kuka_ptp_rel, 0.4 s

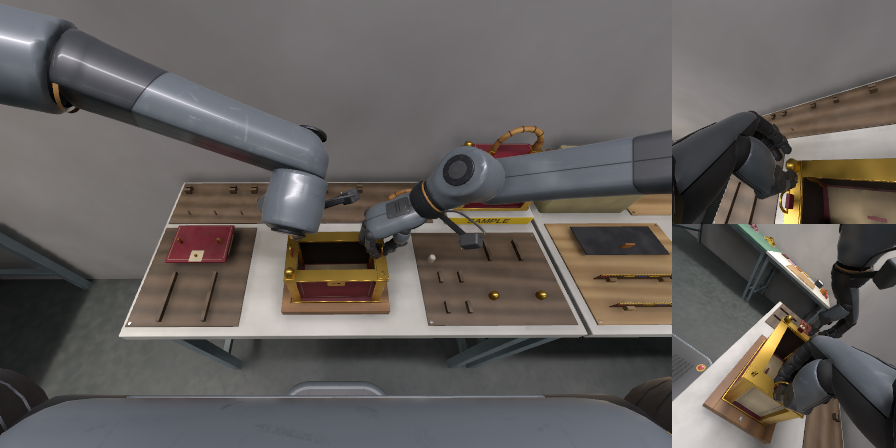R joints 96 78 -122 121 -43 26 107, 394 -88 926, 1 1 -100, 0 100 1, 0, tips 16 37 123, 24 54 125, 6 52 123, -14 42 57. L joints 107 52 -107 123 -114 79 -51, 436 90 942, 0 -1 -100, -85 -53 1, 25, tips 16 -27 123, 25 -68 125, 6 -68 125, -13 -41 65. Torso joints 662. Base. Head 0 55. Camera 122 0 1406, 57 0 -82, 0 -100 0

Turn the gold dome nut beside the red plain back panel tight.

R: PTP_REL {A1 0.17, A2 0.04, A3 -0.03, A4 0.08, A5 -0.05, A6 0.04, A7 0.15}
R: GRIP(0.2)
L: PTP_REL {A1 -3.95, A2 -9.99, A3 1.10, A4 -17.48, A5 20.28, A6 12.67, A7 27.05}
L: GRIP(25.0)
L: SET_ring({ring_x 0.2, ring_y 0.2, ring_z 0.9})
